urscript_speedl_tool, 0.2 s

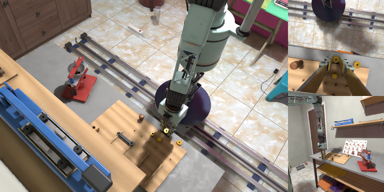R 213 1232 686, 0 100 0, 76 0 -65, 28. Camera 1262, 6 80 59, 100 -7 0

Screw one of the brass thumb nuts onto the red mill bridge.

speedl(in_tool([0.000, 0.000, 0.000, 0.00, 0.00, 0.00]), a=5)
rq_move(228)
